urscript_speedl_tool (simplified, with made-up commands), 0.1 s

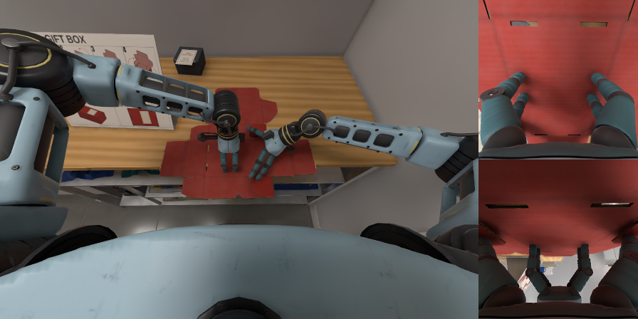R 39 493 279, -71 71 -2, 2 0 -100, 112, tips 19 -94 113, 19 91 115, -19 94 113, -19 -95 113. L -32 502 276, 0 100 0, -2 0 100, 96, tips 18 56 131, 19 -56 131, -19 -57 131, -19 56 131. Base. Head 0 63. Camera 1357, 0 89 46, 100 0 0

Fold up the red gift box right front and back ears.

right: speedl(in_tool([0.000, 0.000, 0.000, 0.00, 0.00, 0.00]), a=5)
right: rq_move(0)
right: set_thumb([0.000, 0.000, 0.000])
right: set_index([0.000, 0.010, 0.000])
right: set_middle([0.000, 0.000, 0.000])
right: set_ring([0.000, 0.000, 0.000])
left: speedl(in_tool([0.000, 0.000, 0.000, 0.00, 0.00, 0.00]), a=5)
left: rq_move(39)
left: set_thumb([0.000, 0.000, 0.000])
left: set_index([0.000, 0.000, 0.000])
left: set_middle([0.000, 0.000, 0.000])
left: set_ring([0.000, 0.000, 0.000])
set_base([0.000, 0.000, 0.00])
set_head([0.00, 0.00])
